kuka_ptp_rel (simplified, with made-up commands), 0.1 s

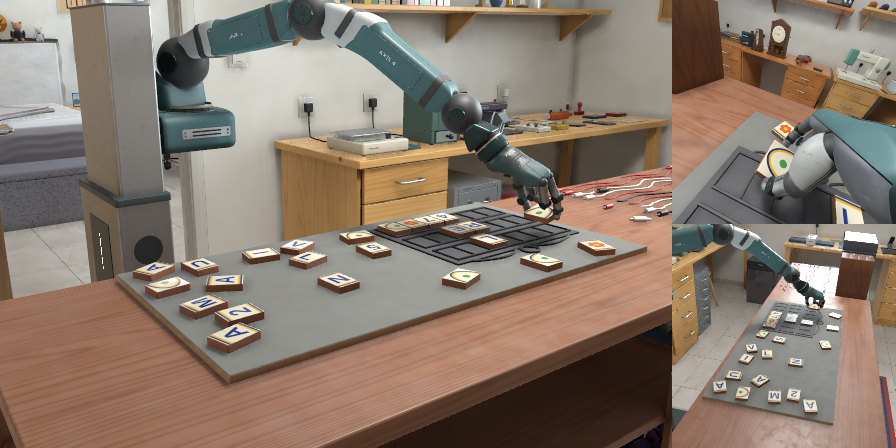R joints 61 68 59 8 40, 471 -673 67, 45 -2 -89, -3 -100 1, 34, tips 15 13 124, 15 78 125, 6 45 63. Torso joints 690. Base. Camera -551 -1449 384, 56 79 -27, 82 -58 -1

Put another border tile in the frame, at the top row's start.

PTP_REL {A1 -0.95, A2 0.98, A3 -1.30, A4 0.14, A5 0.62}
GRIP(18.5)
